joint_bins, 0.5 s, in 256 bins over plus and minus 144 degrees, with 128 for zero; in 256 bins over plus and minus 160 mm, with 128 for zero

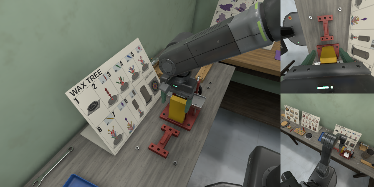R joints 0 27 100 0 52 90, 469 -61 156, 0 0 -100, 100 0 0, 80. Torso joints 454. Camera 326 355 626, 42 -59 -69, -84 -54 -5

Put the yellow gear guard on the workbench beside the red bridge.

133 130 128 128 126 123 185 128
